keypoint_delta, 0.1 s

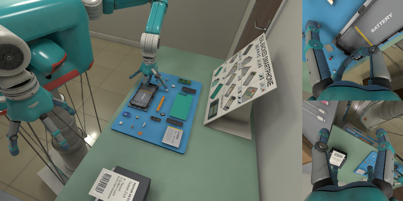R -230 368 256, 0 100 0, 59 0 81, 126, tips 0 -73 123, 72 0 123, 0 72 123, -72 0 123. L 19 558 679, 1 100 0, -34 0 -94, 6, tips 0 10 110, 90 0 114, 0 -10 111, -92 0 112. Camera 592, 4 70 71, 100 -6 0

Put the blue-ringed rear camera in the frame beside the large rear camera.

R500500500 L502505499501499505497499496t500499500i500500500m500502499r500500500
